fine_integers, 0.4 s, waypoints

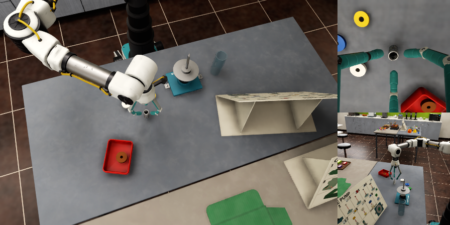R 575 -201 895, -1 0 -100, 92 -39 0, 41, tips 0 -27 200, 23 14 200, -23 14 200. Base. Camera 935 -310 1791, -32 19 -93, 43 90 4
57509,-20076,89499,-26185,-17299,64,4122,0,-2718,20005,2348,1354,19958,-2305,1356,19989,0,0,0

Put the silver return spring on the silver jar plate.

57393,-19949,87201,-26195,-17300,31,4120,0,-2739,20009,2379,1320,19977,-2293,1358,19995,4,-20,2
